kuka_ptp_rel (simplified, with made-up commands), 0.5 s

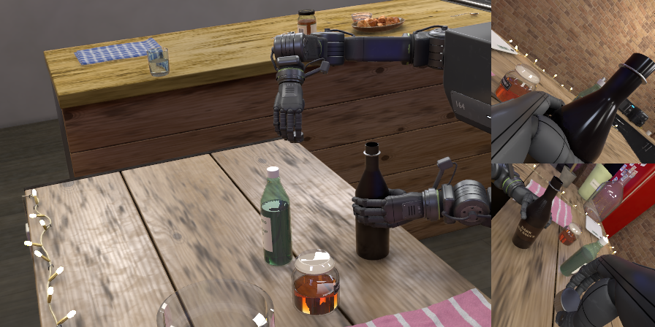R joints 93 30 -77 82 95 -68 -9, 588 -51 199, 0 -1 -100, 51 86 -1, 27, tips 13 19 104, 18 58 105, 3 58 106, -10 52 102, -24 54 92. L joints 9 47 -13 116 62 -21 74, 545 181 129, 34 -93 -11, -94 -34 0, 59, tips 12 3 105, 17 -69 105, 3 -69 106, -11 -71 103, -23 -73 92. Torso joints 796. Camera 1202 1273 761, -32 -86 -39, -92 37 -7

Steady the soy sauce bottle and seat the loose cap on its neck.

R: PTP_REL {A1 7.76, A2 -17.20, A3 -3.30, A4 -16.07, A5 12.37, A6 -2.85, A7 -13.11}
R: GRIP(12.1)
L: PTP_REL {A1 -0.14, A2 0.03, A3 -0.12, A4 -0.09, A5 0.11, A6 0.27, A7 -0.21}
L: GRIP(44.6)
SET_torso({t1 1.6})
